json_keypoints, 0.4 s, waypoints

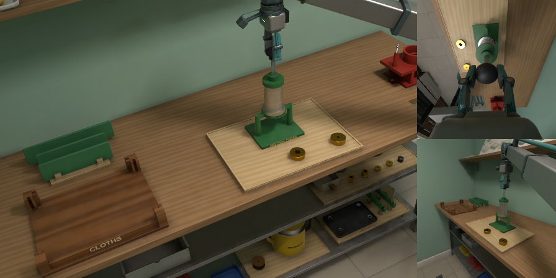R 797 -463 316, 0 0 -100, -7 -100 0, 42. Camera 1422 634 1035, -26 -73 -63, -91 41 -10
{"arm": {"points": [797.0, -463.5, 436.4, 798.8, -432.6, 316.5, 794.6, -494.2, 316.4]}}

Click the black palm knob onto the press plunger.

{"arm": {"points": [797.2, -463.6, 415.3, 798.6, -438.8, 295.3, 795.2, -488.2, 295.2]}}
